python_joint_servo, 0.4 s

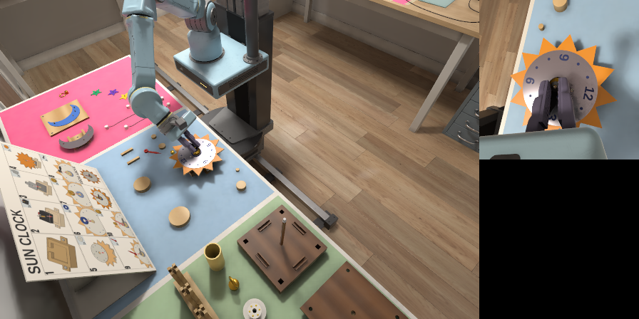R joints -33 48 10 88 43 50 53, 465 491 871, -24 66 -71, 94 34 0, 12. Torso joints 460. Base. Camera 696 1041 1525, -36 -50 -79, -76 65 -6
arm.servo_j([-0.571, 0.845, 0.173, 1.537, 0.747, 0.874, 0.923])
arm.gripper.move(0.012)
torso.move(0.460)
base.move(0.000, 0.000, 0.000)

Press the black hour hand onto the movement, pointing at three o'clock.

arm.servo_j([-0.569, 0.863, 0.176, 1.531, 0.753, 0.865, 0.914])
arm.gripper.move(0.000)
